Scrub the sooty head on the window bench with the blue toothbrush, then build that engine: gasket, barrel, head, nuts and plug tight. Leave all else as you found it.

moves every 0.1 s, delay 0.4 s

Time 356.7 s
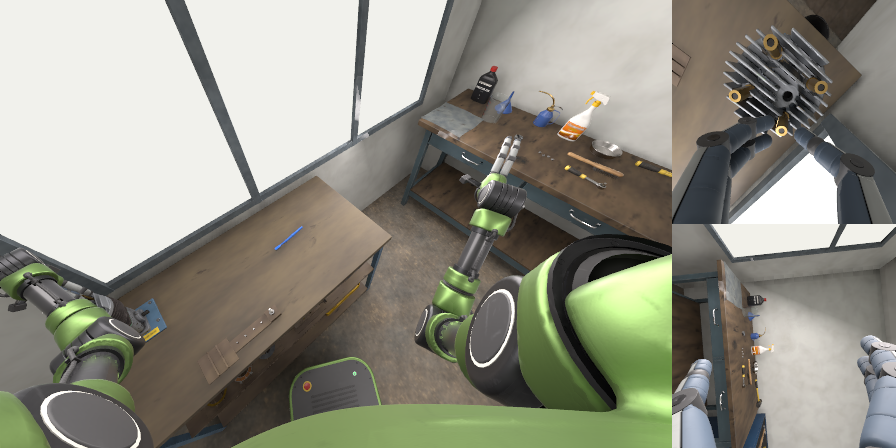C555 R622622392547500588500400500126t500413639i512586640m488585640e563653279 L297683314505600500402505521022t500520646i512481647m488480647e386629266

L501494495516465494500
L501493495516465494500
L501493495516465494500
L501494496516465493500
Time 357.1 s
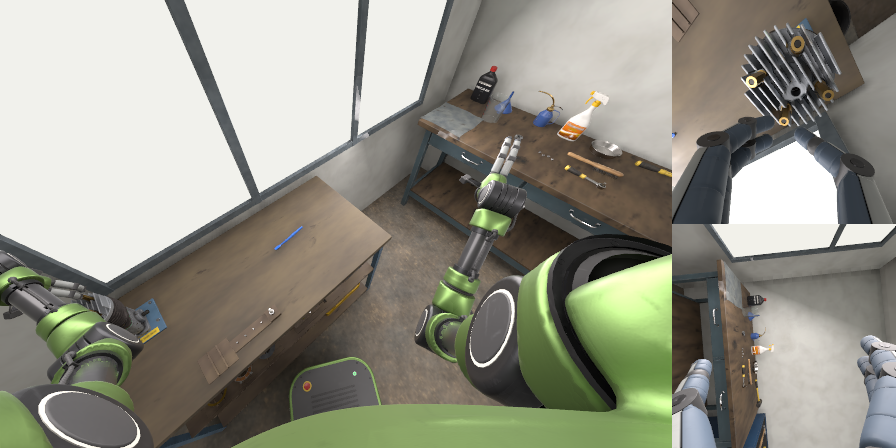C555 R622622392547500588500400500126t500413639i512586640m488585640e563653279 L297679313508598519401510489022t500520646i512481647m488481647e386631264

L500494496516465493500
L500494496516465493500
L501495496515465493500
L501495497515465493500
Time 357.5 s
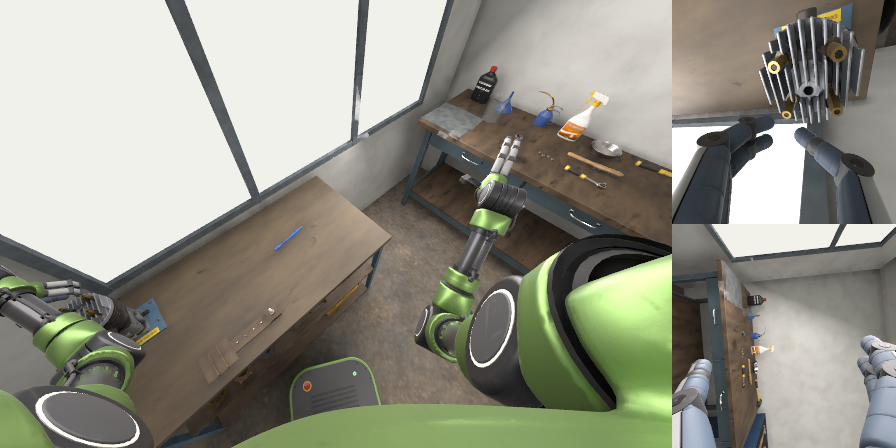C555 R622622392547500588500400500126t500413639i512586640m488585640e563653279 L296677313501591542418525448022t500520646i512481647m488481647e387633260

L501495497515465493500
L502496497515465493500
L502495497514465492500
L502496497514464492500
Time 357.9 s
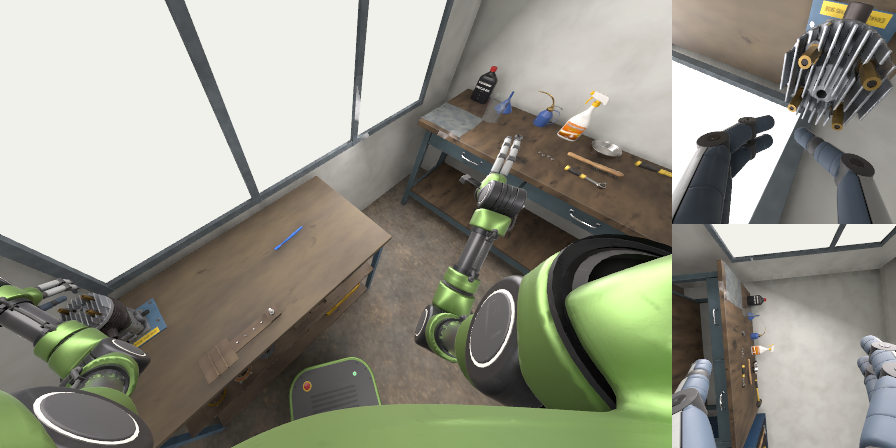C555 R622622392547500588500400500126t500413639i512586640m488585640e563653279 L296675312489583555444541428022t500520646i512481647m488481647e390636258

L501496497514464492500
L502496497514464492500
L502496497514465492500
L503497497514465492500
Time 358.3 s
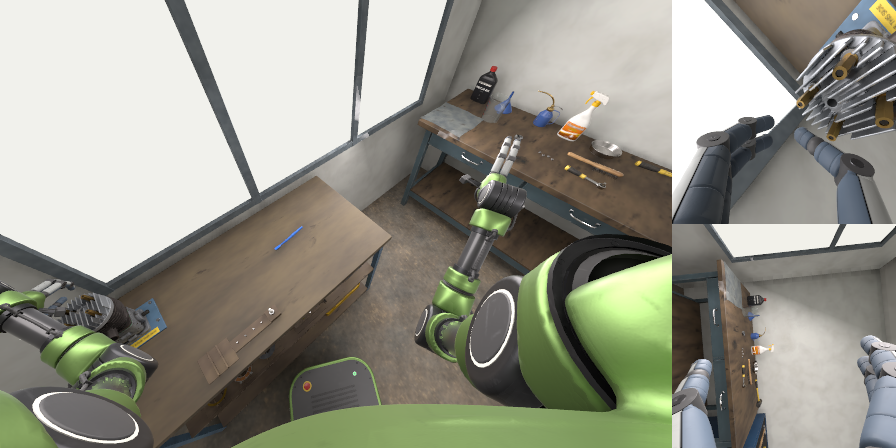C555 R622622392547500588500400500126t500413639i512586640m488585640e563653279 L296674311469573560487560421022t500520646i512481647m488481647e393638256

L503497498514465492500
L504497498514464492500
L504498498514464492500
L504498497514464492500
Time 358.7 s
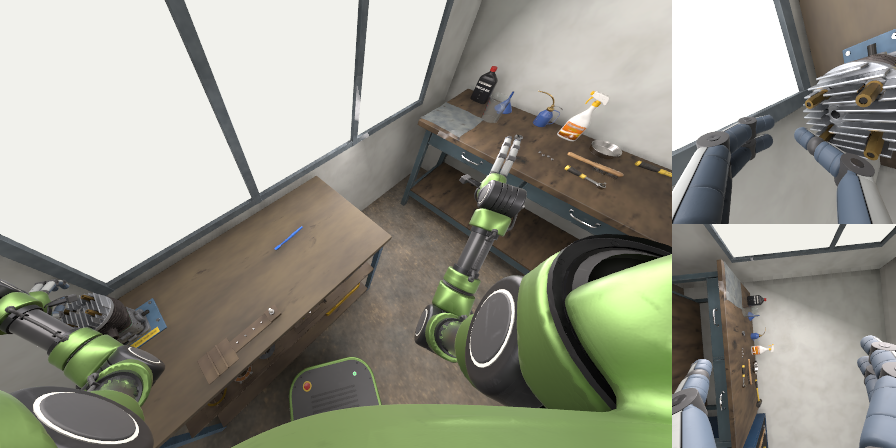C555 R622622392547500588500400500126t500413639i512586640m488585640e563653279 L296673310450567554526572435022t500520646i512481647m488481647e396640255

L504499497514465491500
L504499496514465491500
L505500497513465491500
L505500497513464491500
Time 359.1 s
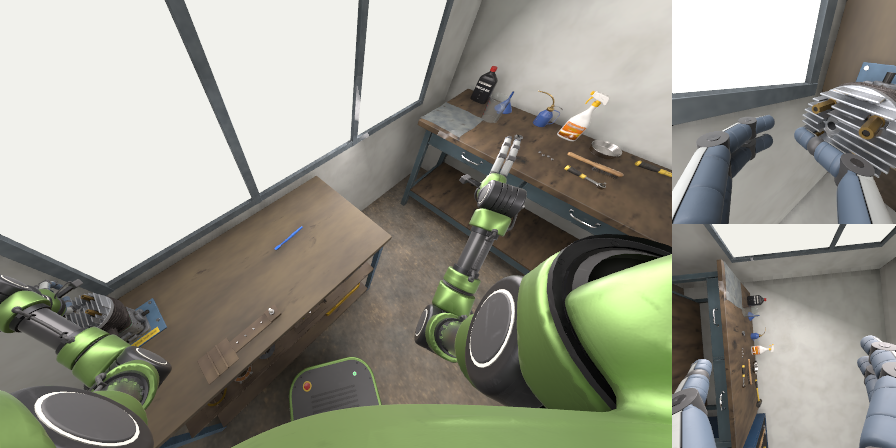C555 R622622392547500588500400500126t500413639i512586640m488585640e563653279 L296672310437565542552576461022t500520646i512481647m488481647e398642256

L506500497514464491500
L506501496514464491500
L506501496514465491500
L506501496514465490500
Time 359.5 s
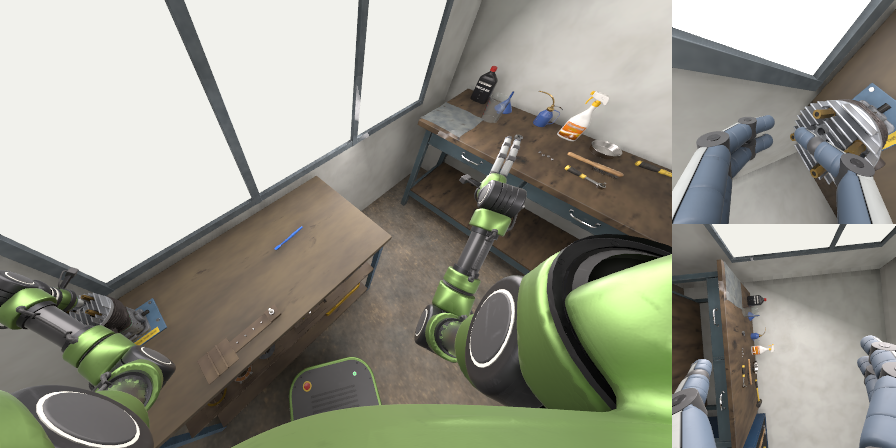C555 R622622392547500588500400500126t500413639i512586640m488585640e563653279 L298672309429567521570571506022t500520646i512481647m488481647e399642256

L506501496514465490500
L506502496514465490500
L506503496514465490500
L506503496514465490500
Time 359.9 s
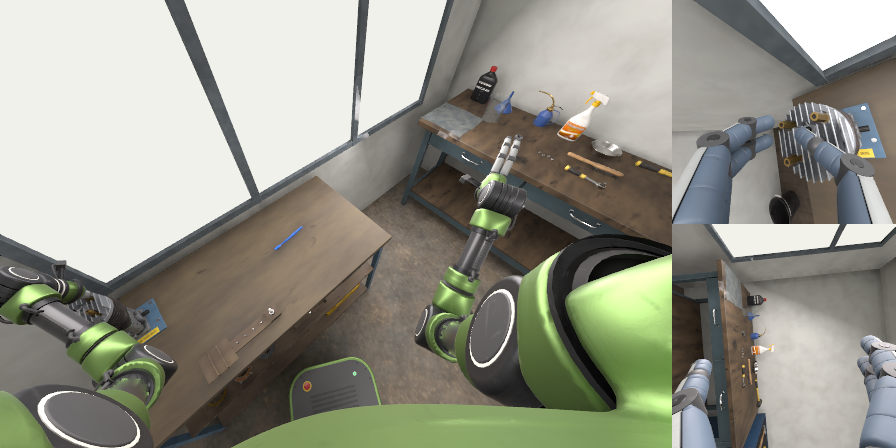C555 R622622392547500588500400500126t500413639i512586640m488585640e562653279 L299673307431572505567561542022t500520646i512481647m488481647e399642257

L506503496513465490500
L506503496513465490500
L505504497514465490500
L505504496514465490500
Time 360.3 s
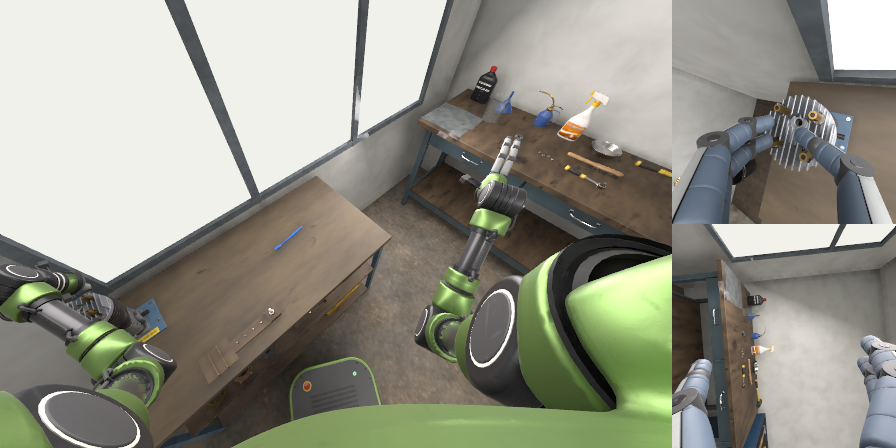C555 R622622392547500588500400500126t500413639i512586640m488585640e563653279 L302674306444582489544541580022t500520646i512481647m488481647e399642257

L505505496514465489500
L505505496514465489500
L505506496514465489500
L505506496514465489500
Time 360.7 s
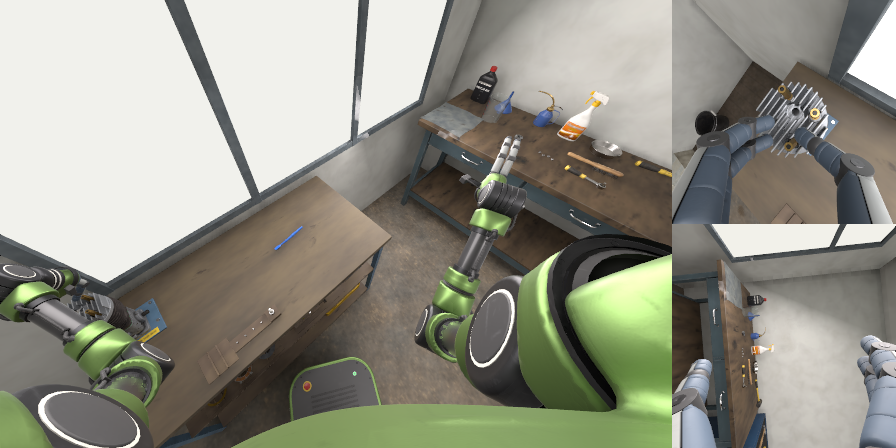C555 R622622392547500588500400500126t500413639i512586640m488585640e562653279 L303676305459589483515525596022t500520646i512481647m488481647e398641257

L505506496514465489500
L504506496514466489500
L504507496512470490500
L503510497510476492500
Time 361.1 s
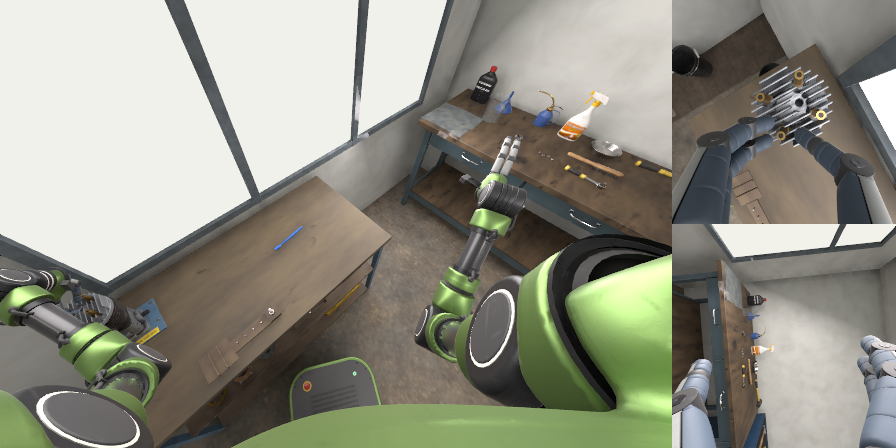C555 R622622392547500588500400500126t500413639i512586640m488585640e563653279 L305678304479597485475510596022t500520646i512481647m488481647e397641257

L503513498506484495500
L502515499503491497500
L501514499
L501512499
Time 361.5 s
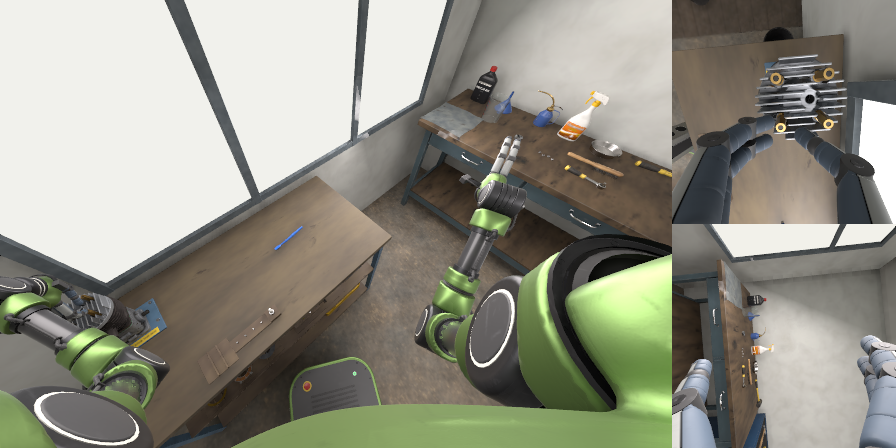C555 R622622392547500588500400500126t500413639i512586640m488585640e563653279 L307681303496600496440501580022t500520646i512481647m488481647e397641255

L501507499
hold
hold
hold
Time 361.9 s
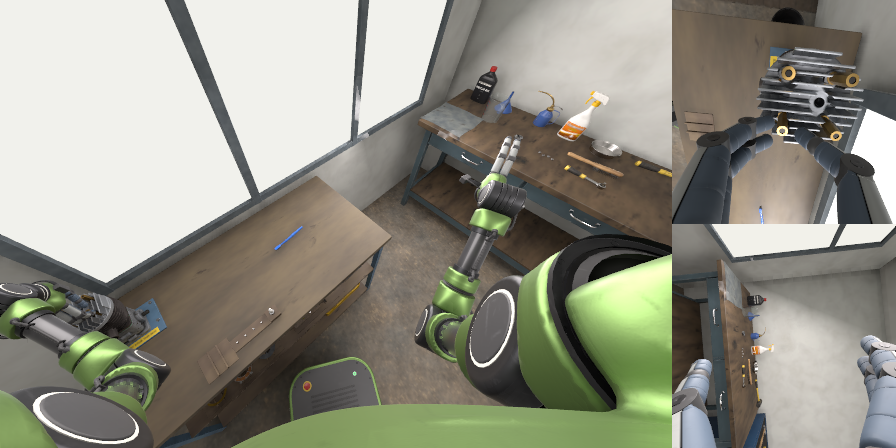C555 R622622392547500588500400500126t500413639i512586640m488585640e563653279 L307686303500600499432501573022t500520646i512481647m488481647e397642254

hold
hold
L500499499
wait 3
L500499499501502500500t500496500i500504500m500504500
L500499499501505501500t500495500i500505500m500505500
L501499499500507501500t500495500i500505500m500505500
